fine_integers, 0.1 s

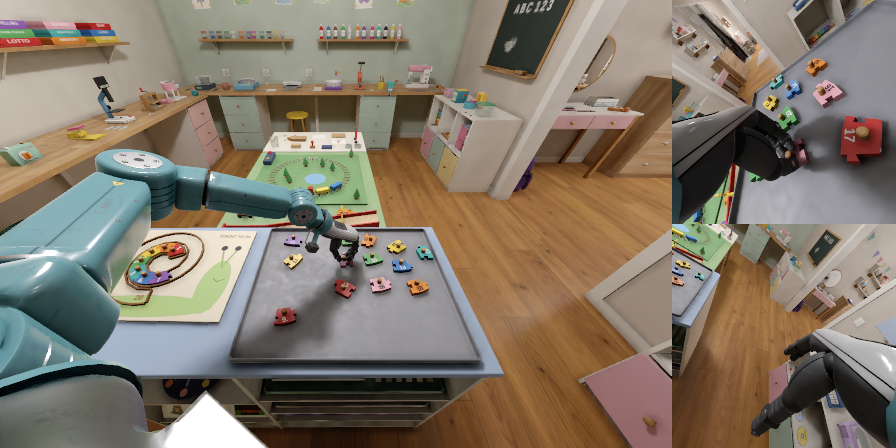R 311 -481 352, 0 0 -100, 100 0 0, 96, tips 15 -12 123, 21 106 124, 4 106 125. L 565 234 32, 0 0 -100, -76 65 0, 9, tips 15 -34 124, 24 -58 126, 6 -57 125. Base. Head 29 41. Camera 175 41 530, 66 37 -65, 49 -87 0
31103,-48062,35184,22202,22225,24,9600,1504,-1202,12308,2122,10563,12425,404,10632,12533,56463,23438,3184,-13158,28518,37,864,1530,-3368,12413,2397,-5751,12559,640,-5714,12544,0,0,0,5141,7099

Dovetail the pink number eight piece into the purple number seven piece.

31115,-48053,35177,22202,22226,21,9600,1500,-1198,12309,2123,10560,12426,403,10630,12534,56460,23489,3141,-13159,28517,58,26,1530,-3766,12414,2397,-5156,12560,640,-5218,12544,-5,20,0,5135,7099
